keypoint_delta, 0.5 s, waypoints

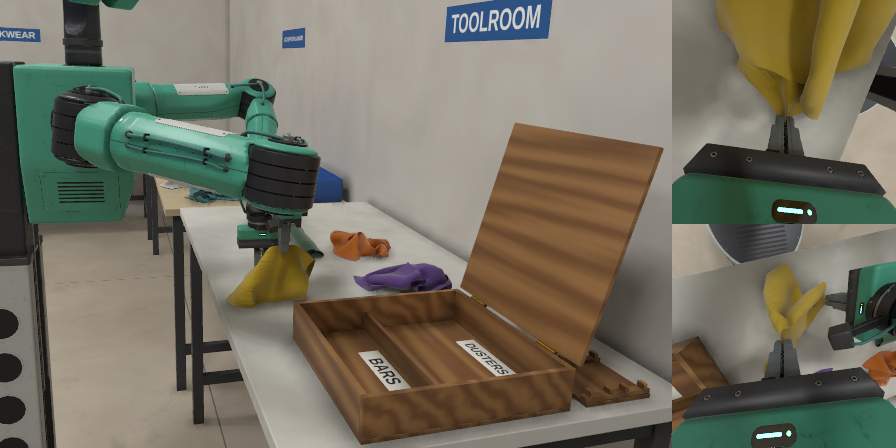R -99 386 1336, -5 97 24, -25 -24 94, 2. L -162 502 1480, 1 100 0, -97 1 -23, 3. Base. Camera 1378, 1 24 97, 100 -4 0

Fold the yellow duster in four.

R505456525504502484506507476 L505430535504500501495500498 B500500500
